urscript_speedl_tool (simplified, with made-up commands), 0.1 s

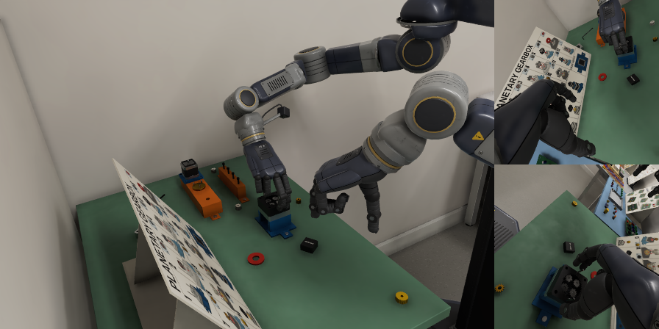R 19 523 804, -1 100 1, 44 1 -90, 68, tips 15 5 125, 24 88 125, 6 88 125, -10 40 66, -21 39 60. L 118 385 514, 0 100 0, 87 0 -49, 54, tips 15 1 125, 15 -92 125, 6 -43 74, -10 -40 65, -22 -39 60. Base. Camera 607, -4 47 88, 100 9 0

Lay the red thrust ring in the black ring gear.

right: speedl(in_tool([0.000, -0.008, -0.067, 0.00, 0.00, 0.00]), a=5)
right: rq_move(72)
right: set_thumb([0.000, 0.000, 0.000])
right: set_index([0.000, 0.000, 0.000])
right: set_middle([0.000, 0.000, 0.000])
right: set_ring([0.000, 0.000, 0.000])
right: set_little([0.000, 0.000, 0.000])
left: speedl(in_tool([0.039, -0.145, 0.136, -0.01, 0.01, 0.09]), a=5)
left: rq_move(143)
left: set_thumb([-0.003, -0.021, -0.029])
left: set_index([0.005, 0.052, -0.067])
left: set_middle([0.000, 0.000, 0.000])
left: set_ring([0.000, 0.000, 0.000])
left: set_little([0.000, 0.000, 0.000])
set_base([0.000, 0.000, 0.00])
